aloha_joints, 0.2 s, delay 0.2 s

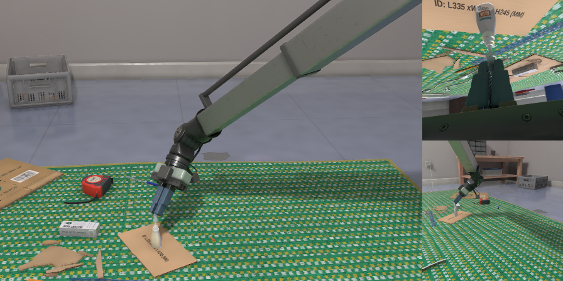R joints -38 51 320 323 45 -69 -126, 641 636 119, -52 44 -73, -65 -76 0, 7. Camera -558 672 806, 92 -14 -38, -14 -99 2
[-0.655, 0.888, 0.320, 0.323, 0.788, -1.211, -2.193, 0.07]

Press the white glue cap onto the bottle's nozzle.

[-0.655, 0.881, 0.324, 0.326, 0.790, -1.206, -2.198, 0.05]
